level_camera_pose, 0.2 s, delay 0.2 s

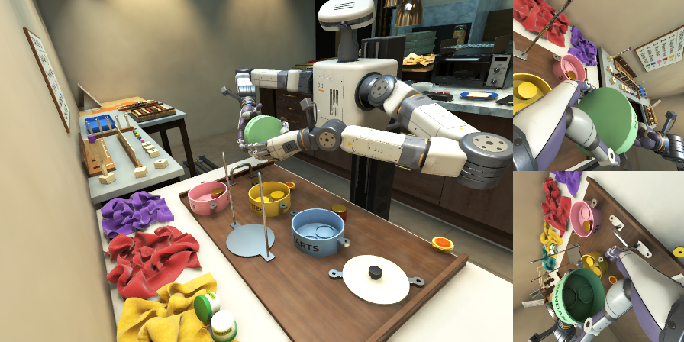R -40 279 919, 39 0 -92, -43 88 -18, 96, tips 15 -33 109, 21 126 109, 4 128 111, -13 128 107, -30 123 86. L 3 278 824, -39 4 92, 85 -37 37, 96, tips 15 22 118, 21 -115 120, 4 -114 122, -12 -111 120, -28 -103 103. Base. Camera 488, -4 43 90, 99 10 0
R490570480539500408457588482096t500500500i500500500m500500500r500500500l500500500 L501570456461504592585463537096t500500500i500500500m500500500r500500500l500500500 B500500500

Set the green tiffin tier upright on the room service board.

L498569460461500592585463536096t497489503i499512505m502511502r501506502l500499499
